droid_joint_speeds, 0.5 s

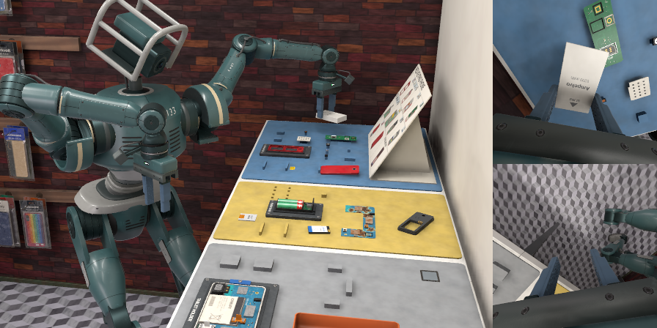R joints 135 32 -122 106 -55 78 138, 412 -133 91, 0 0 -100, -98 -20 0, 50. L joints 48 137 -78 72 124 -83 128, 13 731 75, 0 0 -100, 20 -98 0, 53. Torso joints 243. Base. Camera 1673 -726 716, -78 52 -36, 56 83 0

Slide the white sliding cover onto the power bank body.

[0.00, 0.00, 0.00, 0.00, 0.00, 0.00, 0.00, 0.55, 0.26, 0.11, 0.49, 0.96, -0.24, -0.19, 0.02, 0.58, -0.002, 0.000, 0.000, 0.000]
